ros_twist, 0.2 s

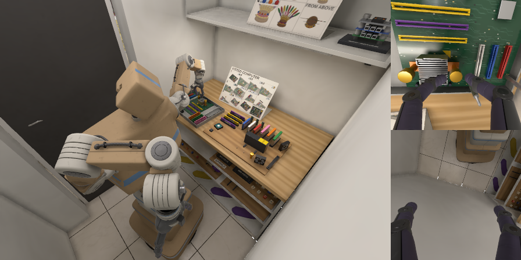R 404 -243 379, 0 0 -100, 0 100 0, 126, tips 0 -74 146, 0 74 147. L -146 758 83, -7 9 -99, -97 21 9, 30, tips 0 23 146, 0 -23 147. Base. Camera 560 -347 953, -40 59 -70, 84 54 -3

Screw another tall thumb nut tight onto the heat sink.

right_twist: {linear: {x: 0.000, y: 0.000, z: 0.000}, angular: {x: 0.00, y: 0.00, z: 0.00}}
right_gripper: {position: 0.126}
right_thumb: {thumb_x: 0.000, thumb_y: 0.000, thumb_z: 0.000}
right_index: {index_x: 0.000, index_y: 0.000, index_z: 0.000}
left_twist: {linear: {x: 0.001, y: 0.001, z: -0.003}, angular: {x: 0.16, y: -0.19, z: 2.03}}
left_gripper: {position: 0.030}
left_thumb: {thumb_x: 0.000, thumb_y: 0.000, thumb_z: 0.000}
left_index: {index_x: 0.000, index_y: 0.000, index_z: 0.000}
cmd_vel: {linear: {x: 0.000, y: 0.000}, angular: {z: 0.00}}
